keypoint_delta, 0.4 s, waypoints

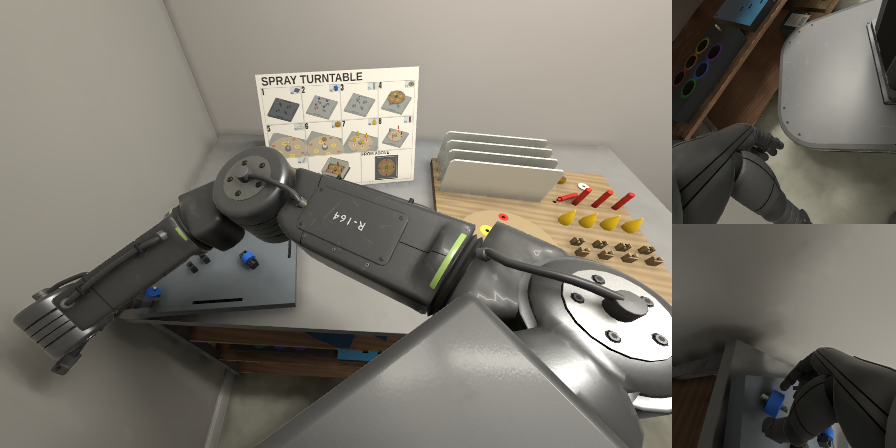R -372 502 218, 26 91 31, -78 1 62, 22, tips 13 16 104, 13 63 105, 5 37 62, -8 34 56, -18 33 50. L -247 942 -163, -14 89 -44, -27 -46 -84, 81, tips 13 10 103, 18 -89 104, 3 -90 105, -11 -90 102, -24 -88 86. Base. Head -32 52. Camera 1374, 0 79 62, 100 0 0

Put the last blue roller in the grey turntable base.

R502504502496500503504500497t500503500i500498500r500500500l501500500 L501499501500499499499501498 B500500500
